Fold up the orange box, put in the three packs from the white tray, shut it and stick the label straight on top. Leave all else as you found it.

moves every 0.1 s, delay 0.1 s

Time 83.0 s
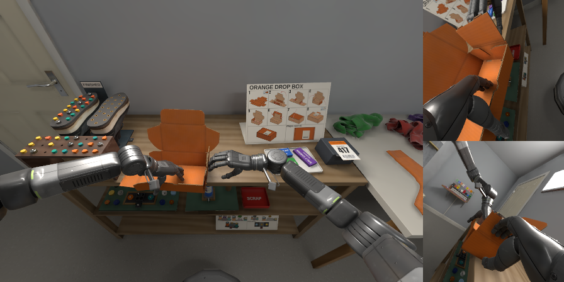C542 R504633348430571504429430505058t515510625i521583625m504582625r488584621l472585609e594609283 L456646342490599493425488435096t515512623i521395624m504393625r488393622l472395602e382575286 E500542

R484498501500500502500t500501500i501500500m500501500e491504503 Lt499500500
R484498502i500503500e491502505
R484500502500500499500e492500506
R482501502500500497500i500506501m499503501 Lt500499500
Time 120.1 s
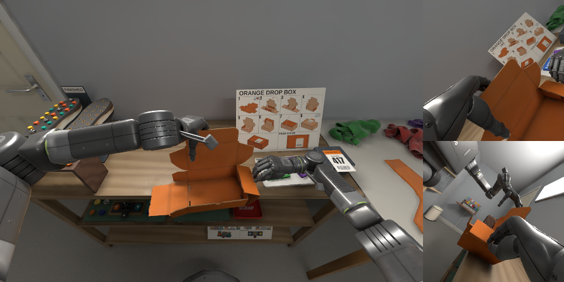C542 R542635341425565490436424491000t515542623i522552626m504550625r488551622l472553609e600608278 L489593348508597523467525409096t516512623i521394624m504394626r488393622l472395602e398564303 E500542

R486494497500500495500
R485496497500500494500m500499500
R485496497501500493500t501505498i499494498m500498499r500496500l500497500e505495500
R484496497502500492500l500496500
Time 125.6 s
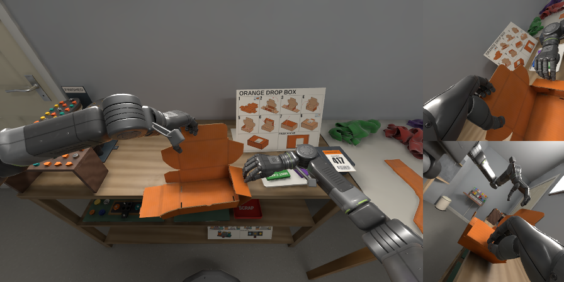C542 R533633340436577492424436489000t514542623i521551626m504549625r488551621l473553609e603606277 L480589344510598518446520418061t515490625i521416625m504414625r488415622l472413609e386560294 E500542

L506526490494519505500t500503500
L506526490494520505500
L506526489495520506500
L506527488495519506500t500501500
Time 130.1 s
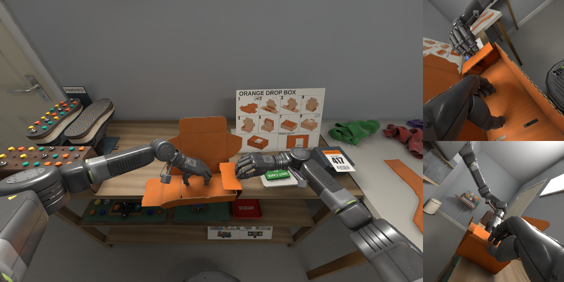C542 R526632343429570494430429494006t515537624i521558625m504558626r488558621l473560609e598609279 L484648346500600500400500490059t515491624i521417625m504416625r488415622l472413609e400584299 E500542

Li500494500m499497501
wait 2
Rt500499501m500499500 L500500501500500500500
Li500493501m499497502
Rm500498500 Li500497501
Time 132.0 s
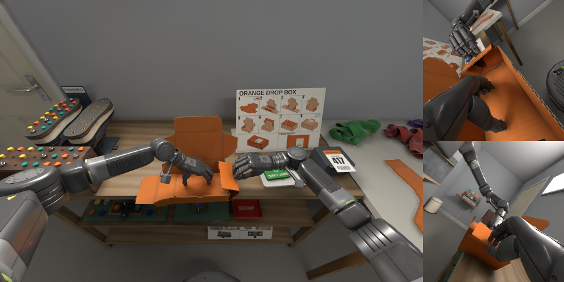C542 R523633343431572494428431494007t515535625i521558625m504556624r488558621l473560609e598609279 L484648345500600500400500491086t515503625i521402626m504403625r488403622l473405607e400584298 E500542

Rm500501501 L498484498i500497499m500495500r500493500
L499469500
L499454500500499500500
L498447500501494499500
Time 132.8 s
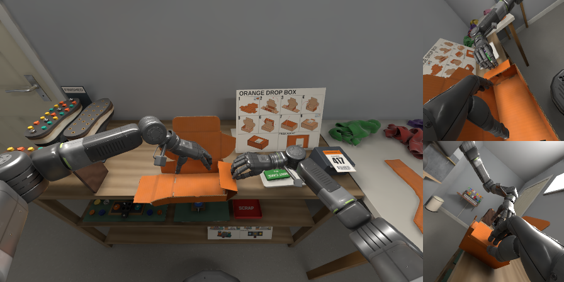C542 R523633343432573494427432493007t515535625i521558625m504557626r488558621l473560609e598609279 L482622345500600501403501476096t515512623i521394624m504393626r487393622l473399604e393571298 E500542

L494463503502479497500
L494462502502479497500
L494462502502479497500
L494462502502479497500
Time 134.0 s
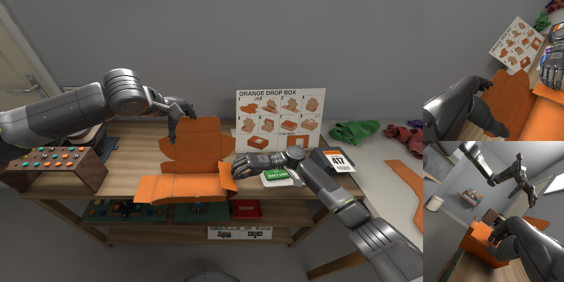C542 R523633343432573494427432493007t515535625i521558625m504557626r488558621l473560609e598609279 L477582357508598516454518413096t515512623i521394624m504393626r487393622l473399604e390554297 E500542

L501531557
L498542531
L499545503
L501532483e492516493
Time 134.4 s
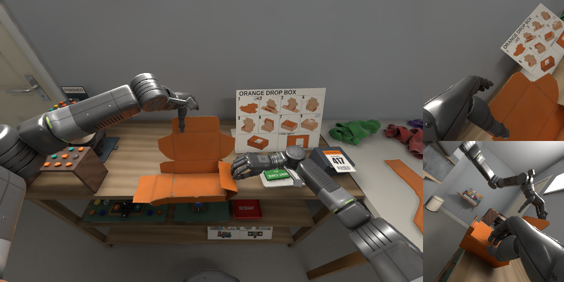C542 R522633342432573494427432493007t515536625i521558625m504557626r488558621l473560609e598609278 L478592378509597521463523410096t515512623i521394624m504393626r487393622l473398604e398561303 E500542

L501511476e492505494
L501491474501500500500e491496494
L503487471e491495494
L503487469
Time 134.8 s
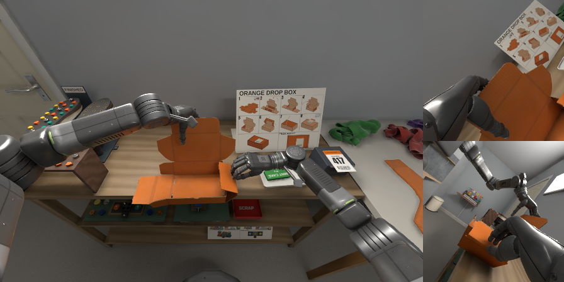C542 R523633342432573494427432493007t515536625i521558625m504557626r488558621l473560609e598609279 L479599371509597522463524410096t515512623i521394624m504393626r487393622l473398604e395564301 E500542

L503489467
L502490468
L502492470
L502494475
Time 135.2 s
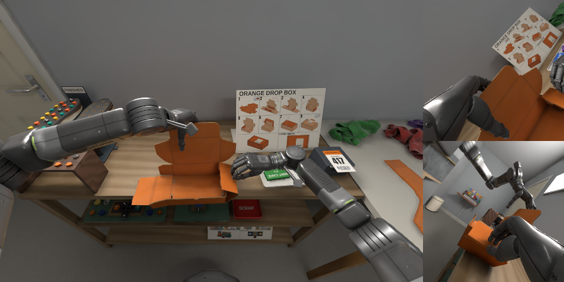C542 R523633342432573494427432493007t515536625i521558625m504557626r488558621l473560609e598609279 L480594359509597522463524410096t515512623i521394624m504393626r487393622l473398604e392563298 E500542

L502496480
L501497487
hold
L500499498
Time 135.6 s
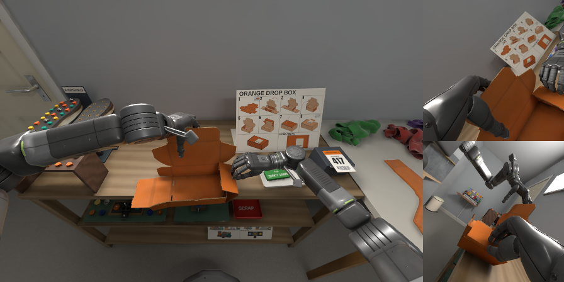C542 R523633343432573494427432493007t515536625i521558625m504557626r488558621l473560609e598609279 L480593351509597522463524410096t515512623i521394624m504393626r487393622l472398603e390562297 E500542

hold
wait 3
L501499498
hold
hold
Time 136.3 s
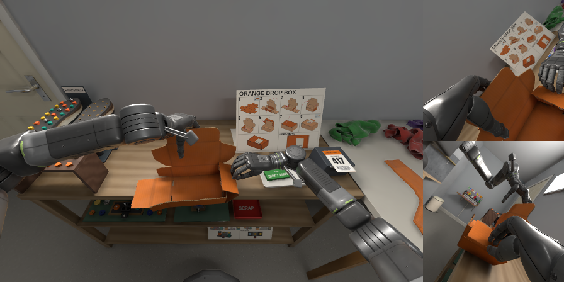C542 R523633343432573494427432493007t515536625i521558625m504557626r488558621l473560609e598609279 L480593351509597522463524410096t515512623i521394624m504393626r487393622l472398603e391562297 E500542

hold
R500500499500500501500t500498500i500503500m500503500r500503500l500503500 L501498501499498500500t500491502i500504501m500504500r500504500l500504502
R501500498 L501497502498495501500t500490502m500505500r500505500
R501501498500500502500 L501496502497493501500t500491501i500505501l500505502
R502500498500500502500 L500497500497493501500t500495500i500506500m500504500r500504500l500505502
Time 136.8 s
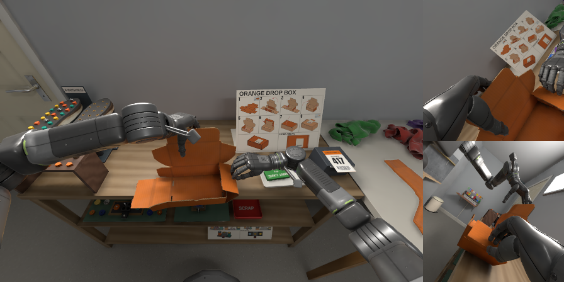C542 R523633342431573494428431493010t515534625i521560625m504560625r488560621l473562609e598609279 L481593351508597521465522409094t515506624i521398625m504397626r488397622l473402606e392562298 E500542

R501501498500500503500 L500497500498493501500t500496500m500504500r500504500l499505502e509493507
R501500497 L500497500498492501500t500496500i500504500m500504500r500504500l499506501
R501501497499500502500 L500497500497492501500t500495500i500505500m500505500r500504500l499505501
R502500498500500502500 L500498500497492501500t500495500i500505500m500505500r500504500l499502500
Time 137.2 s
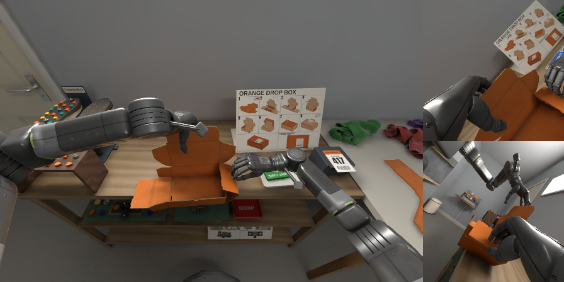C542 R523633342429570494430429493012t515534625i521561625m504560626r488561621l473563609e597610278 L481592351505598518474519405082t515499625i521404625m504401625r488402622l473412610e395560301 E500542

R502501498500500502500 L499498500497493501500t500495500i500505500m500505500r500504500l499499499
R501501498500500502500 L499498500497493501500t500496500i500505500m500505500r500504500l499497498
R501501498500500502500 L499498500497492500500t500496500i500505500m500505500r500504500l499496498
R501501498500500503500 L499498500497492500500t500496500i500505500m500505500r500504500l499495498
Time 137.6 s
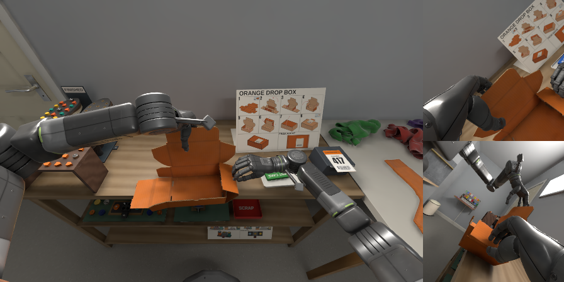C542 R524634341427568494432427494012t515534625i521561625m504560626r488561621l473563609e597611277 L481591352502599514484514402069t515493624i521411625m504408625r488407622l473418611e398558303 E500542

R501500498 L499498501497492500500t500496500i500505500m500505500r500504500l499492498
R501500497500501502500 L498497501497493501500t500496500i500505500m500505500r500504500
R501500497500501502500 L499498501497493501500t500496500i500505500m500505500r500504500
R501501497499500502500 L498498501497492500500t500496500i500505500m500505500r500505500
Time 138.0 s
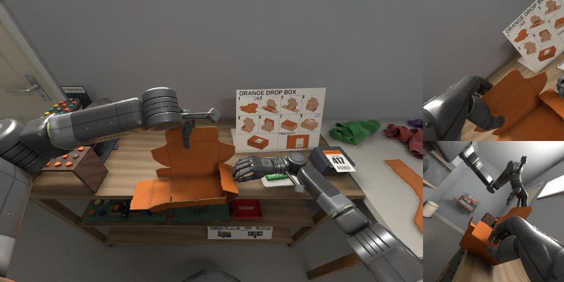C542 R524634341425566494434425494012t515534625i521561625m504560626r488561621l473563609e597612276 L480591352501600510494510401058t515489624i521417625m504414625r488412622l473412610e402558305 E500542

L498498501497492500500t500496500i500505500m500505500r500505500
R500499500500500501500 L497498501497493500500t500497500i500505500m500505500r500505500
R499499500 L496499502t500497500i500505500m500505500r500505500
L496499502499498500500t500497500i500505500m500505500r500505500
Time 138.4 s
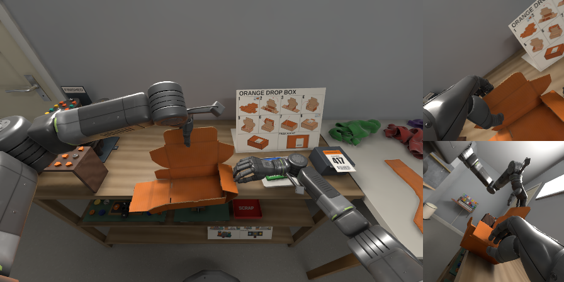C542 R524635340424564493436424495012t515534625i521561625m504560626r488561621l473563609e596612276 L480591353500600505505505400048t515484624i521423625m504421626r488418622l472410609e404557307 E500542

L495499501t500497500i500505500m500505500r500505500
L495499501t500497500i500505500m500505500r500505500
R500499499 L495499502t500496500i500505500m500505500r500505500
L495499502t500496500i500505500m500505500r500505500
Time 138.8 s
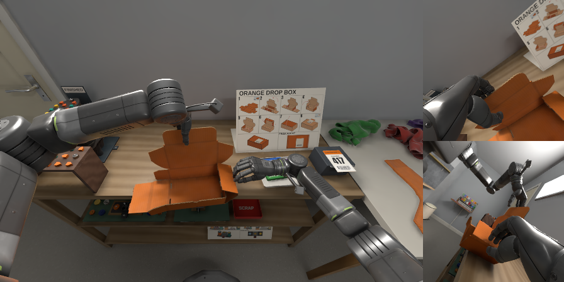C542 R524635340424564494436423495012t515534625i521561625m504560626r488561621l473563609e596612276 L478590354500600504506504400038t515481625i521429625m504427626r488424622l472410609e404557307 E500542

L495499501t500496500i500505500m499505500r500506500
L495499501t500496500i500505500m499505500r500506500
L495499501t500496500i500505500m500506500r500506500
L495499502t500496500i500506500m500506500r500506500
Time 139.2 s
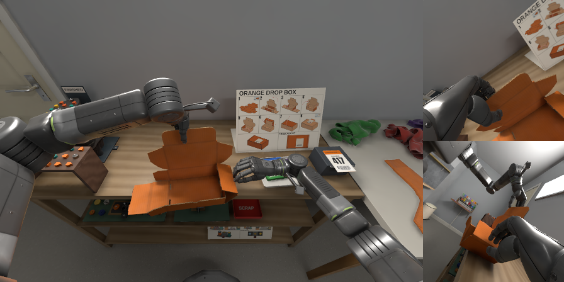C542 R524635340424564494436423495012t515534625i521561625m504560626r488561621l473563609e596612276 L476590355499600504506504400027t515476625i521435626m504433626r488431622l472410609e403557306 E500542

L497499502t500496500i500506500m500506500r500506500
L498499502t500495500i500506500m500506500r500506500
L499499502t500495500i500506500m500506500r500506500
Lt500496500i500506500m500506500r500506500
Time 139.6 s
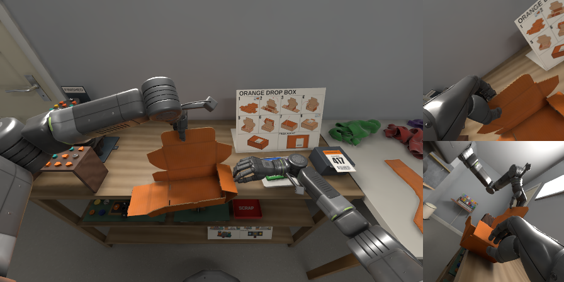C542 R525635340424564494436423495012t515534625i521561625m504560626r488561621l473563609e596612276 L475590356500600504506504400014t515471625i521442626m504441626r488439622l472410609e402557306 E500542

L500498501t500495500i500506500m500506500r500506500
L500498501t500495500r500506500
Lt499495499m500503499
L499499500t500499499i500502499r500504499
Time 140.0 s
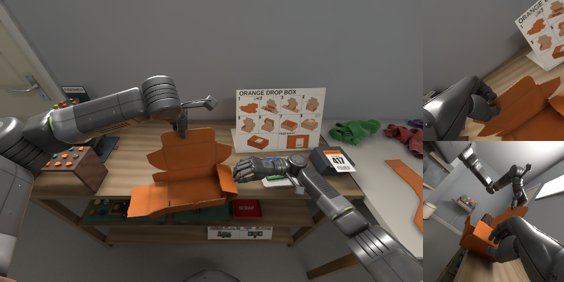C542 R525635340424564494436423495012t515534625i521561625m504560626r488561621l473563609e596612276 L475590357499600504506504400002t516466625i521449626m504448626r488446622l472410609e402557306 E500542

Lt501489496i499509497m500504498r500505499
Lt502478491i499514494m501506497l500501500
Lt503470487i498518492m501508496
L500499499r501504498l500501500
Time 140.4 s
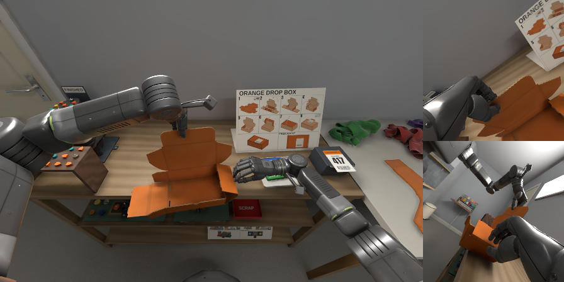C542 R525635340424564494436423495012t515534625i521561625m504560626r488561621l473563609e596612276 L475590357500600504506504400000t516464624i522450626m504451625r488452622l472410609e402557306 E500542

Ll500502501
R498499498500498500500 Lt503473487i497518491
R494499497500494500500
R490499497500493500500 Ll501499500
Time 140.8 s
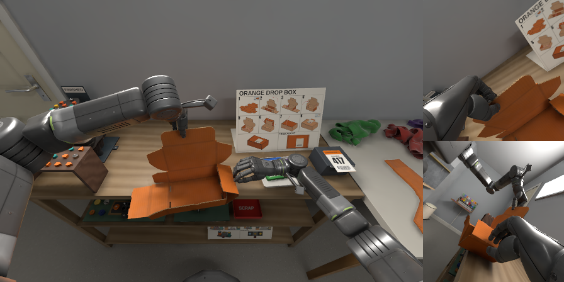C542 R524635340424564493436423494012t515534625i521561625m504560626r488561621l473563609e596612276 L475590357500600504506504400000t516462624i522450626m504451625r488452621l472412610e402557306 E500542

R489498497
R489497497500498499500
R488496497501499498500
R487495497501500497500
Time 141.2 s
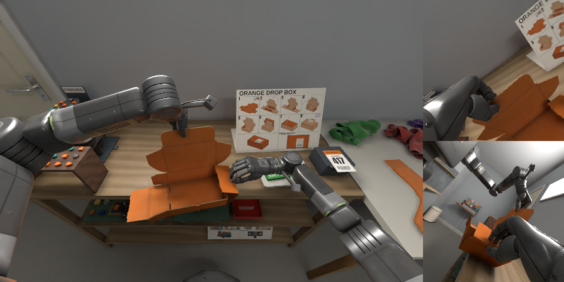C542 R521635339424564488436423490011t515534625i521561625m504560625r488561621l473563609e594612278 L475590357500600504506504400000t516462624i521449626m504451625r488452621l473413610e402557306 E500542

R487496497501500496500
R487496497501500495500t500499500
R487497497501500495500
R487497497501500495500e502496503
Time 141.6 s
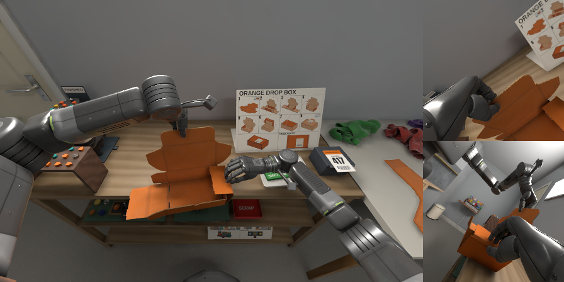C542 R516633339428568489433427489011t515534625i521561625m504561626r488561621l473563609e593612279 L475590357499600504506505400000t516462624i521450626m504451625r488452621l473413610e402557306 E500542

R488498497500500495500
R490498498501500495500t500499499
R492498498501500495500
R494499498
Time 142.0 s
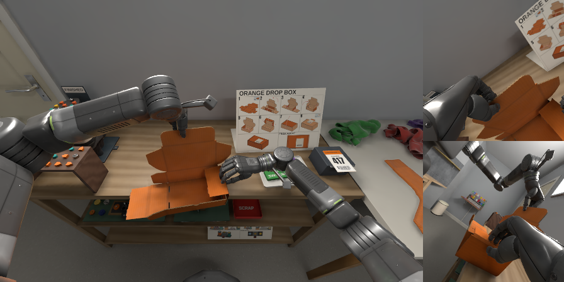C542 R512633338433573489428432488012t515533624i521561625m504561626r488561621l473563609e594610280 L475590357499600504506505400000t516462624i521450626m504451625r488452621l473413610e402557306 E500542

R497499499500501498500
Rt501503499i499498499m500498499r500496500l500496500
Rt501506499i499496499r500494500l500494500
Rm500497499
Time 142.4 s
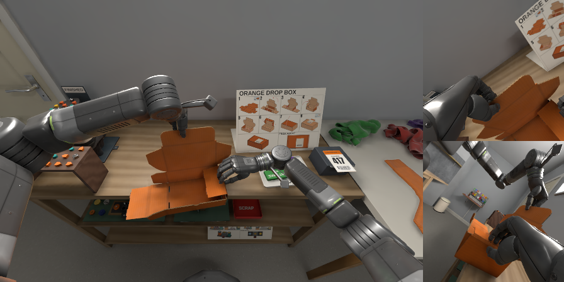C542 R510633338435576490425435489012t515533623i521560625m504561626r488560621l473562609e594610281 L475590357499600504506504400000t516462624i521450626m504451625r488452621l473413610e402557306 E500542

hold
hold
Rt500505499
R498500500500499499500l500499500
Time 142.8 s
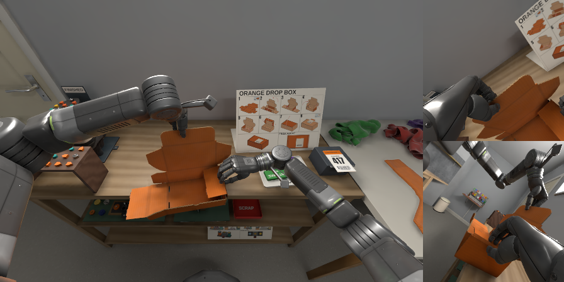C542 R510633338435576490425435488010t515534624i521559625m504560625r487556622l473557609e594610281 L475590357499600504506504400000t516462624i521450626m504451625r488452621l473413610e402557306 E500542

R497499501501497497500i500497499
R495499501501496495500 L500499497
R496499500501498495500r500498499 L500499495
R497499499501499495500m500498500 L501499492
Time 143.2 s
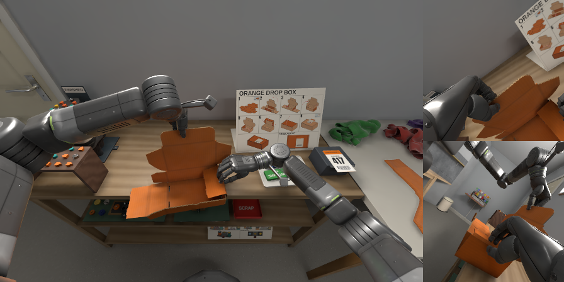C542 R510633338438578489423437486009t516535624i521558625m504559625r488556622l473556609e593609283 L475590357499600505506505400000t516462624i521450626m504451625r488452621l473413610e402557306 E500542

R499500499501500495500t499505499 L502499490e500497500
R500500499501500496500 L502499490e500496500
R500500499500500497500m501498499 L502499491
R499502499500500496500 L502499493
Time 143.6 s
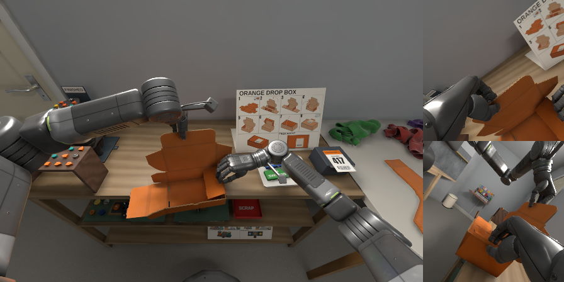C542 R509633338443582489420442484008t515535624i521558625m504559626r487556622l473556609e594607284 L476590354499600505506505400000t516462624i521450625m504451625r488452621l473413610e402556306 E500542

R499504499501500494500i500497499 L501499496
R499505499502500493500 L500499498
R499507499501500492500i500496499 Lt503474488m501508495
R499509499501500492500t499503499m500497499
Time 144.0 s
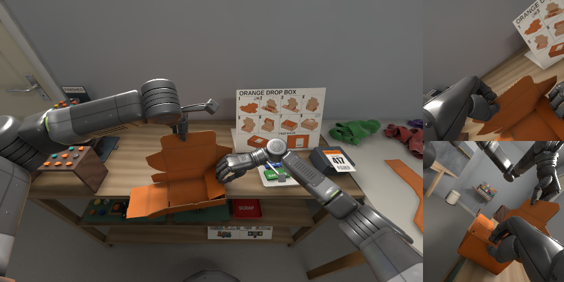C542 R509633338449585491416448483007t515536624i521559625m504559625r487557622l473556609e594606286 L476590352499600505506505400000t516462624i521450625m504451625r488452621l473413610e402556306 E500542

R499511499501500493500
R500511499500501495500
Rt500505499r501498499
R501511499499500498500
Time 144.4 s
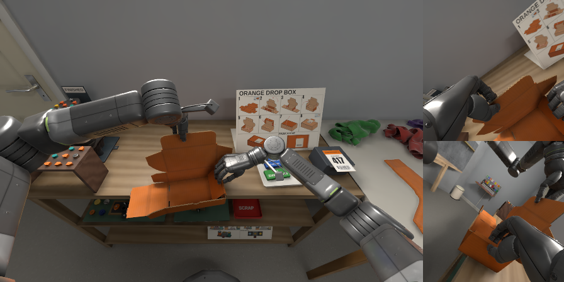C542 R509634339455589492413455482007t516538623i521559625m504559625r487558622l473556609e594604288 L476590352500600505506505400000t516462624i521450625m506451624r488452621l473413610e402556306 E500542

Rt500507498i500493498m500496498
hold
Rt501508497m500494498r500498499
Rt501509497i499491497
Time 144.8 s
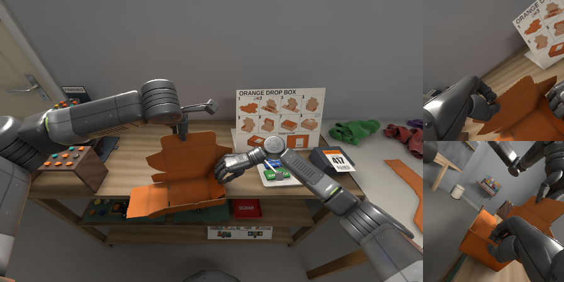C542 R509634339456589492412455482006t516539623i521560625m504560625r488559622l473556609e594604288 L476590352500600505506505400000t516462624i521450625m506451624r488452621l473413610e402556306 E500542

Rt501510496
Rt501511496i499490497
Rt501512496i499489497m500493498
R500510499t501513495
Rt501514495i500488496
Rt501515494i500487495m500492497
